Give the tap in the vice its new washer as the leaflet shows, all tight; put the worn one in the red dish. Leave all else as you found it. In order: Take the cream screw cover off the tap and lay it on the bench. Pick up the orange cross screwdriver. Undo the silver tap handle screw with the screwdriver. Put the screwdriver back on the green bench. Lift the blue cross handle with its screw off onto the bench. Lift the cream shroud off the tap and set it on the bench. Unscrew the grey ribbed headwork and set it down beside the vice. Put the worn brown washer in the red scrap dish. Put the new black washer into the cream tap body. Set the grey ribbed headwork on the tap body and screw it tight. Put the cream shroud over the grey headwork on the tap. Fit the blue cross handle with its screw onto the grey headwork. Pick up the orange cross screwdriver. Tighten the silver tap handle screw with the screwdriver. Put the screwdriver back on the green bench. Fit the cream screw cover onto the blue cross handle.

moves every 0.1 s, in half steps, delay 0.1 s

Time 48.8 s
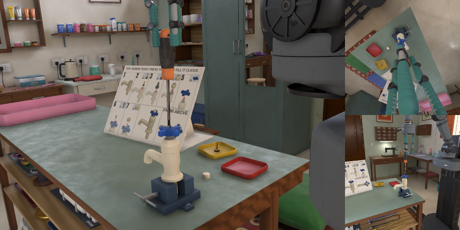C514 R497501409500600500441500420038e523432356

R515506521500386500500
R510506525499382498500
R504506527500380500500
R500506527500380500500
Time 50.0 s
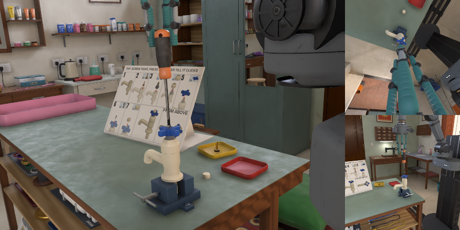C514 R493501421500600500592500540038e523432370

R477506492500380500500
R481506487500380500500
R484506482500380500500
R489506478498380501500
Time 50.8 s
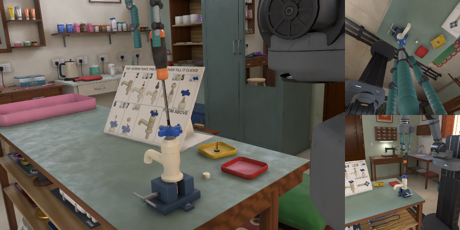C514 R487501413500600500442500582038e525429368

R509498489500430500500e514494492
R503492500499480498500
R495490511499540498500
R490492517500586500500
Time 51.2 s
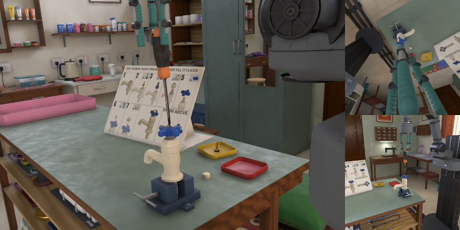C514 R489500411500600500417500556038e528427366

R492496520502606499500
R497498524503610500500
R503500525503610500500
R507500524501610502500
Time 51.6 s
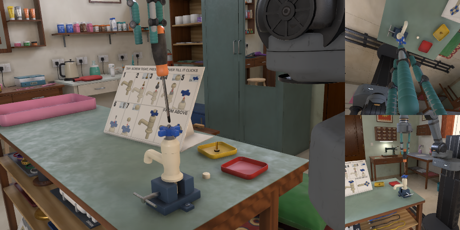C514 R488500416500600500481500598038e524429369

R512500521500610500500
R514500517502610499500
R518500514502608499500e495506496
R521500509502608499500e497506492
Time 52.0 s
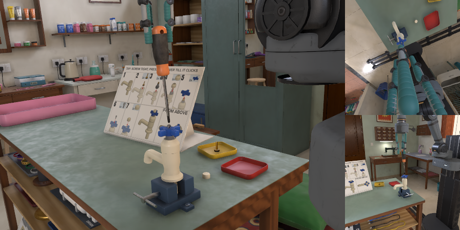C514 R490500420500600500560500580038e523431371

R525500504502608499500e501502492
R526498501502610499500e503500488
R524498495502610499500
R522500489502610499500
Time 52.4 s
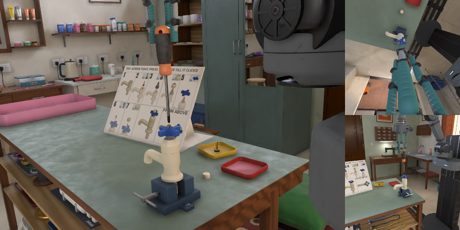C514 R496500421500600500599500510038e523431370

R518500484502610499500
R516500484500602500500
R509500489500564500500
R502500496499522498500
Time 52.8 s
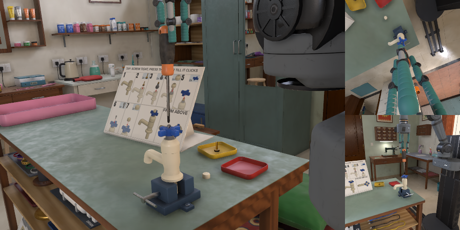C514 R499500418500600500579501439038e524431365

R500500500499504498500
hold
hold
R499502498
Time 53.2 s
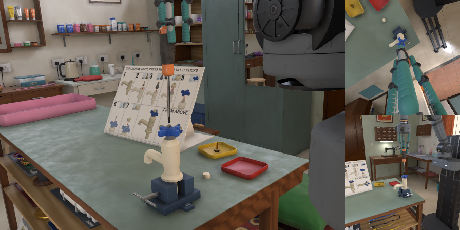C514 R499500418500600500576500435038e524431365

R499506498
R499510498
R498510501500494500500
R493508507500456500500
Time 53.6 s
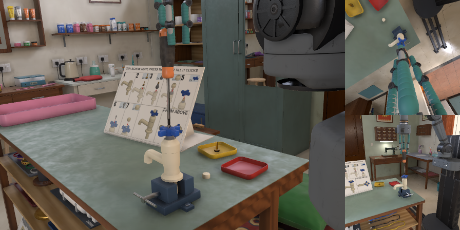C514 R499501418500600500577500436038e524431364

R486506515500414500500
R482506516498394501500
R478506513498390501500
R476506507500390500500
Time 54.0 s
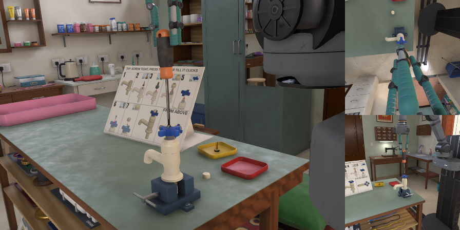C514 R496501420500600500600500492038e523431368

R474506501501390502500e492504506
R476506497500390503500e494502502
R477506492498390501500
R477506489498392501500
